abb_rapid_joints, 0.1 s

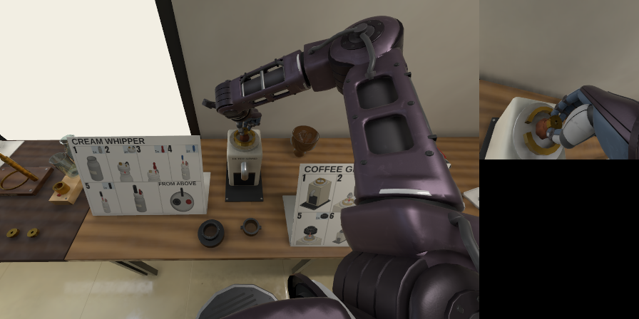R joints 109 34 -132 96 68 -74 122, 561 -225 261, 0 0 -100, 59 -81 0, 16, tips 13 24 104, 20 53 106, 5 52 105, -8 34 54, -18 33 49. Torso joints 727. Base. Head -22 51. Camera 122 -31 702, 58 -23 -78, -37 -93 0
MoveAbsJ [109.0,33.6,-131.6,95.8,67.9,-74.3,121.8], vmax, fine, tool0;
g_MoveTo 16.0;
Set_thumb [12.5,23.9,104.0];
Set_index [20.0,52.8,105.6];
Set_middle [5.1,52.3,104.5];
Set_ring [-8.2,33.6,53.6];
Set_little [-17.9,33.0,48.5];
Set_torso [727.2];
Set_base [0.0,0.0,0.0];
Set_head [-21.8,51.2];

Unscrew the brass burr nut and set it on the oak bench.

MoveAbsJ [110.5,36.4,-133.0,99.2,63.5,-68.4,115.1], vmax, fine, tool0;
g_MoveTo 1.0;
Set_thumb [13.9,39.6,98.6];
Set_index [18.2,40.8,101.5];
Set_middle [4.5,45.2,101.8];
Set_ring [-8.2,33.6,52.0];
Set_little [-16.9,33.0,47.3];
Set_base [0.0,0.1,0.0];
